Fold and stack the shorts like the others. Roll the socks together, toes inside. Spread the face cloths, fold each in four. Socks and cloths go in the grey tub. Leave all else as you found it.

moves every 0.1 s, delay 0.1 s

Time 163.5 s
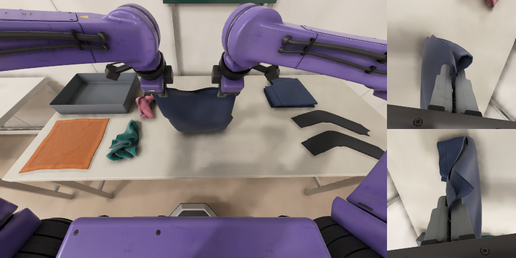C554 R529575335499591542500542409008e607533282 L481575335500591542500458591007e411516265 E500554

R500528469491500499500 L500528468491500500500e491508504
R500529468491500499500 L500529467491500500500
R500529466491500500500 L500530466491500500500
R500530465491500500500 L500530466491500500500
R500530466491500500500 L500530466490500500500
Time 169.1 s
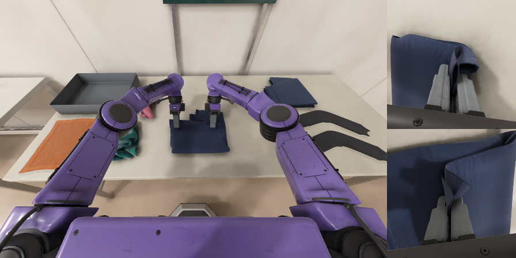C554 R531643355500587450501450413008e567576309 L483643355501587450500550587012e451573308 E500554

R500501501502500500500 L500501501
R500501501502500500518 L499501502502500501509
R500500502502500500500 L500500503502500500500
R500500506504500500508 L500499506504500500500
R500497512508500500500 L500497512508500500500
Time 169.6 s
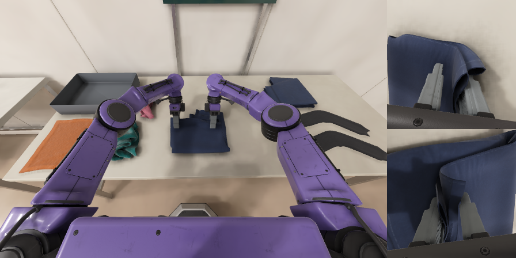C554 R531643356500589454501454411028e568576309 L483643356500589454500546589026e450571308 E500554

R500494519512500500500 L500494519513500500503
R501491524515500500500 L500491524515500500500
R501485523516500500500 L500485523516500500500
R501479516517500500500 L498479516517500500500e478467496
R502469508518500500503e535469495 L494469508518500500500
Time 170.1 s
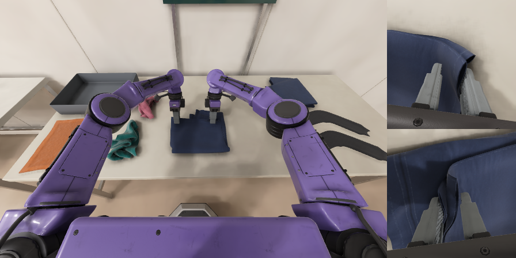C554 R531639364500596471500471404028e572570309 L483639364500596471499529596029e446564308 E500554

R503460500518500500500e542465490 L491460500518500500500
R505458495516500500500 L487458495516500500500
R510464491512500501500 L483464491512500500500
R518474486508500500495 L479474486508500500497
R527481481505500500500 L474481481505500500500
